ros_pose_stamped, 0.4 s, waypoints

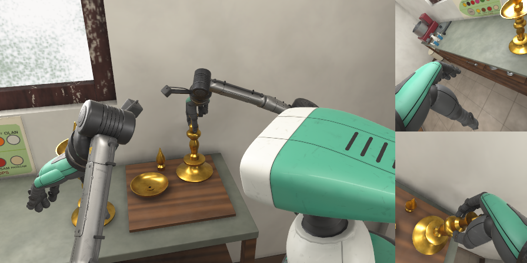R 529 -464 988, -1 0 -100, 48 -88 -1, 27, tips 12 26 124, 23 68 125, 6 68 125, -9 40 62, -21 40 55. L 522 134 1137, 0 0 -100, -100 0 0, 96, tips 15 12 123, 21 -106 124, 4 -106 125, -13 -107 122, -28 -104 102. Base. Camera 143 514 1568, 31 -81 -50, -94 -35 -1
right_pose: {position: {x: 0.5291, y: -0.4640, z: 0.9876}, orientation: {x: -0.968, y: -0.250, z: 0.006, w: 0.002}}
right_gripper: {position: 0.0273}
right_thumb: {thumb_x: 0.0124, thumb_y: 0.0258, thumb_z: 0.1243}
right_index: {index_x: 0.0235, index_y: 0.0677, index_z: 0.1251}
right_middle: {middle_x: 0.0063, middle_y: 0.0683, middle_z: 0.1248}
right_ring: {ring_x: -0.0094, ring_y: 0.0401, ring_z: 0.0616}
right_little: {little_x: -0.0212, little_y: 0.0397, little_z: 0.0551}
left_pose: {position: {x: 0.5216, y: 0.1343, z: 1.1366}, orientation: {x: -0.707, y: 0.707, z: 0.002, w: 0.000}}
left_gripper: {position: 0.0960}
left_thumb: {thumb_x: 0.0151, thumb_y: 0.0120, thumb_z: 0.1231}
left_index: {index_x: 0.0211, index_y: -0.1057, index_z: 0.1242}
left_middle: {middle_x: 0.0040, middle_y: -0.1062, middle_z: 0.1253}
left_ring: {ring_x: -0.0125, ring_y: -0.1069, ring_z: 0.1215}
left_little: {little_x: -0.0281, little_y: -0.1044, little_z: 0.1022}
base: {forward: 0.0000, left: 0.0000, turn_left: 0.000}

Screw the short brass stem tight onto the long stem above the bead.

right_pose: {position: {x: 0.5274, y: -0.4640, z: 0.9876}, orientation: {x: -0.772, y: -0.635, z: 0.008, w: 0.005}}
right_gripper: {position: 0.0319}
right_thumb: {thumb_x: 0.0137, thumb_y: 0.0231, thumb_z: 0.1243}
right_index: {index_x: 0.0235, index_y: 0.0701, index_z: 0.1250}
right_middle: {middle_x: 0.0063, middle_y: 0.0713, middle_z: 0.1248}
right_ring: {ring_x: -0.0094, ring_y: 0.0402, ring_z: 0.0618}
right_little: {little_x: -0.0203, little_y: 0.0401, little_z: 0.0547}
left_pose: {position: {x: 0.5200, y: 0.1334, z: 1.1375}, orientation: {x: -0.707, y: 0.707, z: 0.002, w: 0.001}}
